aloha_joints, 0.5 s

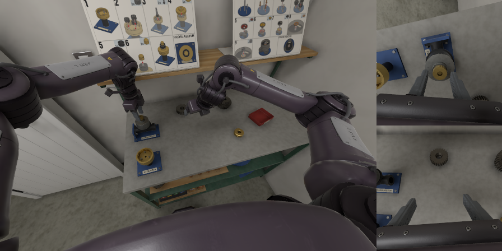R joints 78 46 -69 112 -84 -29 -40, 547 -142 1071, 52 9 -85, 17 -98 0, 92. L joints 106 11 -123 57 -73 29 32, 623 137 1022, 0 0 -100, 97 -23 0, 43. Torso joints 790. Base. Head -12 51. Camera 132 -17 1495, 61 -13 -78, -21 -98 0
[1.849, 0.193, -2.147, 0.992, -1.276, 0.505, 0.559, 0.39, 1.357, 0.800, -1.203, 1.961, -1.469, -0.506, -0.706, 0.84, 0.790, 0.000, 0.000, 0.000, -0.209, 0.890]

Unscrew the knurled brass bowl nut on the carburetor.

[1.825, 0.194, -2.147, 0.991, -1.257, 0.486, 0.564, 0.39, 1.357, 0.800, -1.203, 1.960, -1.469, -0.506, -0.707, 0.84, 0.790, 0.000, 0.000, 0.000, -0.209, 0.889]
